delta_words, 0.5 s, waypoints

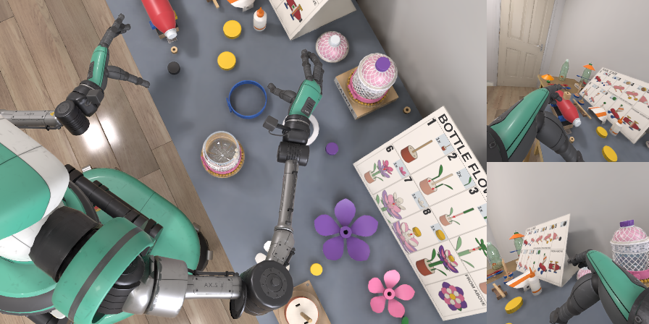R 112 1269 469, -35 49 80, 72 -40 56, 96, tips 15 -13 122, 21 102 125, 4 105 125, -12 107 121, -29 105 102. L -250 1209 490, 77 49 41, 33 24 -91, 96, tips 14 28 116, 25 -134 107, 4 -113 124, -13 -113 120, -28 -114 95. Base. Camera 1370, 0 98 19, 100 0 0

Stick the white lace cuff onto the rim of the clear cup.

R right 45 down 24 near 133 tipnear 19 ccw 24 tipleft 6t500501501i500503499m500501500r500500500l500500500 L right 0t500501499i500500500m500500500r500500500l500500500 B500500500
